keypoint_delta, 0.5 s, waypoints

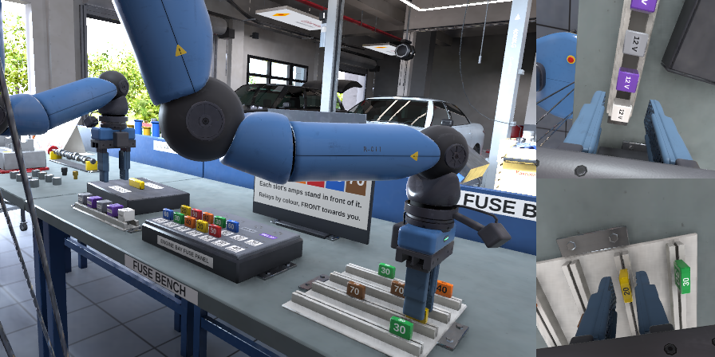R 234 272 542, 0 100 0, -65 0 -76, 24. L -382 193 1004, 0 100 0, 65 0 76, 44. Base. Camera 1176, 1 18 98, 100 -5 0

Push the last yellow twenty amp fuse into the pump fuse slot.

R500505500484499482515499518 L500500500 B500500500
